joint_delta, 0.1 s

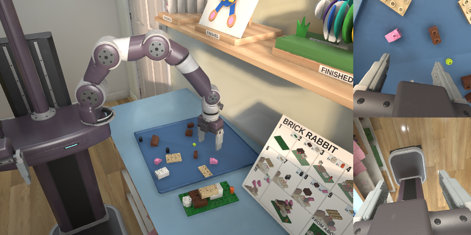R joints -18 4 7 124 0 46 18, 336 -97 260, 0 0 -100, 0 -100 0, 94. L joints 68 31 42 72 1 36 -138, 220 589 68, 1 -1 -100, -93 -36 0, 78. Torso joints 677. Base. Camera 974 114 742, -78 34 -52, 43 90 -5

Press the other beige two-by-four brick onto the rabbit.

R500500500500499500501500 L564528483472492513502500 B500500500
